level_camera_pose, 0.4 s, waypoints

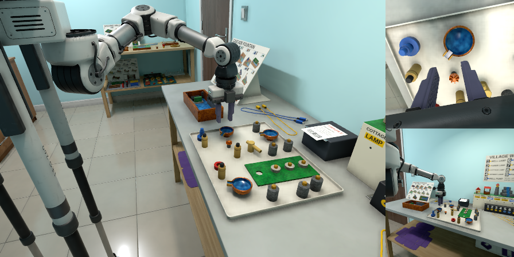R 100 367 736, -1 100 1, 96 1 29, 34. Base. Camera 1262, -2 48 88, 100 4 0
R525592434499600501596501529034 B500500500

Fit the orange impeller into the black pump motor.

R528596421499600500596501528034 B499500500
